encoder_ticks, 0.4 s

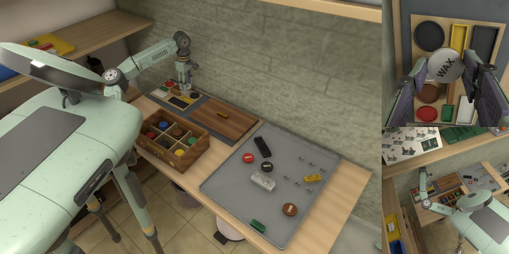R joints -40 106 80 78 76 103 61, 794 -12 99, -1 0 -100, -98 21 1, 46. Torso joints 594. Base. Camera -213 -560 864, 64 35 -69, 41 -91 -8
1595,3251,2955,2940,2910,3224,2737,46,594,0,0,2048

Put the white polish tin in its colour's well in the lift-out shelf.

1615,3213,2993,2848,2963,3196,2882,37,594,0,0,2048
